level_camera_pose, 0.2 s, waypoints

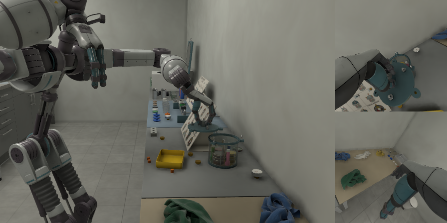R -230 119 902, 0 100 1, 51 1 -86, 119, tips 21 -14 152, 30 130 154, 6 130 155. L 185 399 1425, 3 100 0, -99 3 -10, 17, tips 21 -40 153, 33 -74 154, 9 -80 155. Base. Camera 1417, 0 24 97, 100 -1 0
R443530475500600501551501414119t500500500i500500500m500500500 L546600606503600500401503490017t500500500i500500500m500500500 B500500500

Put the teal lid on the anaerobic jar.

R442530476500600501551501414119 L558598606504600500401504488002t502477492i498510496m500512495
